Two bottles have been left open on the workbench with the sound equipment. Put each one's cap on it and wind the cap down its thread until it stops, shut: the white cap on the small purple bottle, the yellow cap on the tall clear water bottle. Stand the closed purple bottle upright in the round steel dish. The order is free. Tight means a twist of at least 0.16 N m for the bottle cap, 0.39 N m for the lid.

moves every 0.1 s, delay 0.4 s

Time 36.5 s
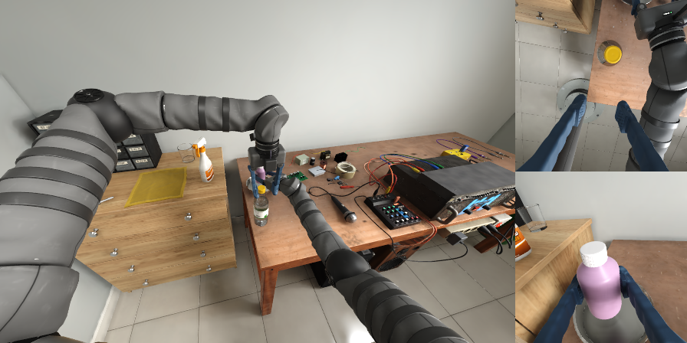C538 R502641423445531577581500558045e557612291 L508603349500600500597500523047e428530327

R501532500
R500523500
R500515500
R500509500
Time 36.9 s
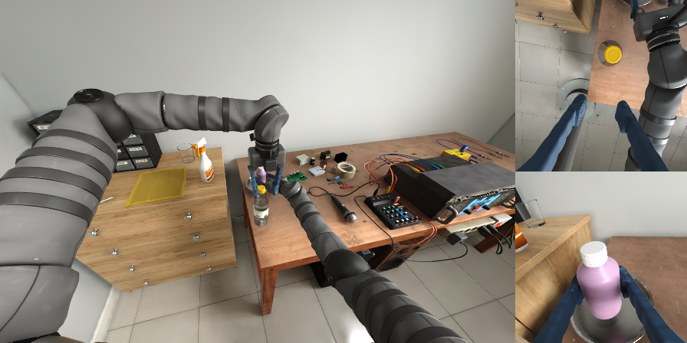C538 R503648422445531577581500558045e555611292 L508603349500600500597500523047e428530327

R500505500500500500531
hold
hold
hold
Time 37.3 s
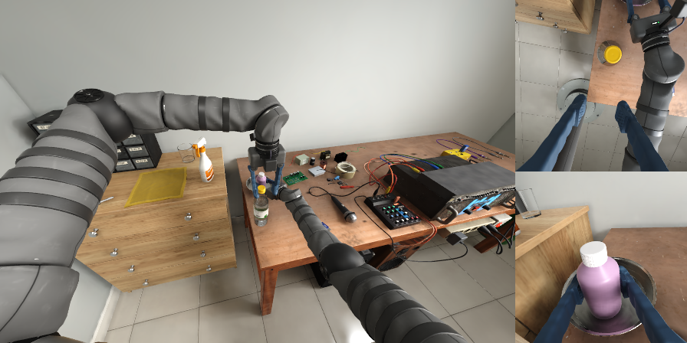C538 R503656422445531577581500558045e552607294 L508603349500600500597500523047e428530327

hold
hold
hold
hold
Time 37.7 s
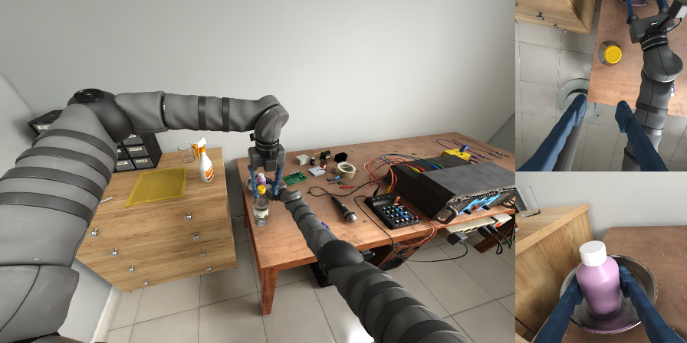C538 R503657422445531577581500558068e552606295 L508603349500600500597500523047e428530327

R505497495
R509495488
R517491476e529549463
R522487465e536553454
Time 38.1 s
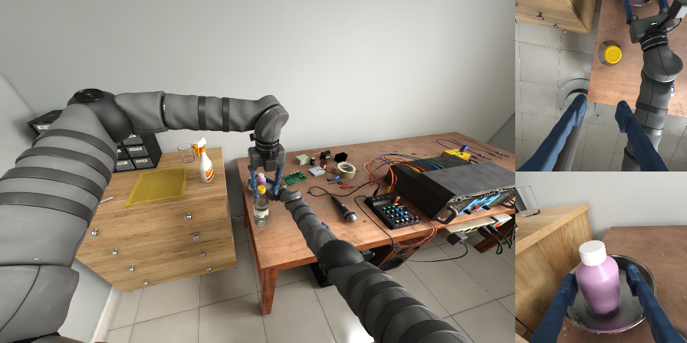C538 R503656422445531577581500558076e552606295 L508603349500600500597500523047e428530327

R529482455e541553447
R535477448
R538473445
R540471444
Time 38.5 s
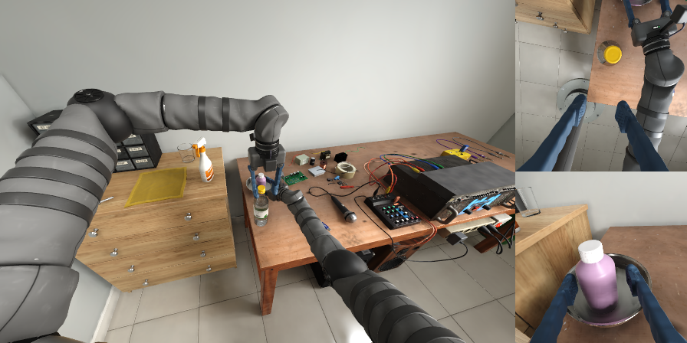C538 R507655419445531577581500558076e559618286 L508603349500600500597500523047e428530327

R541470445
R542470445
R541470447
R540472449e539509457
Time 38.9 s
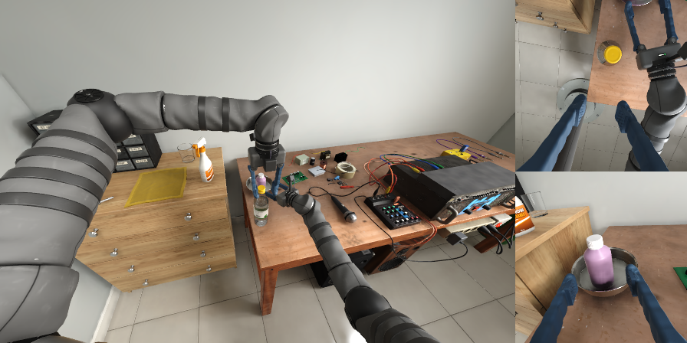C538 R519647401445531578582499558076e573632269 L508603349500600500597500523047e428530327

R534477457e532505464
R526483467
R516490480
R509495490
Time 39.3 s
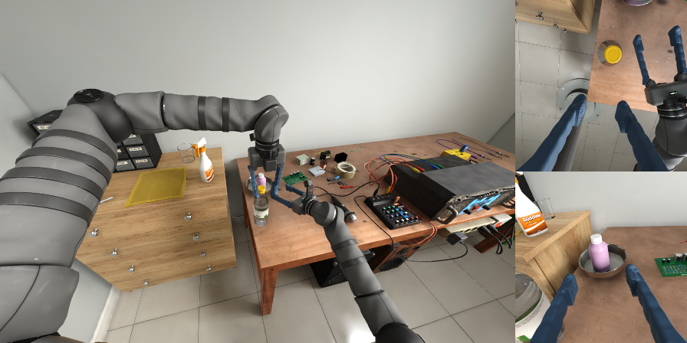C538 R530639386445531578582500558076e586636255 L508603349500600500597500523047e428530327

hold
hold
R500499500
hold
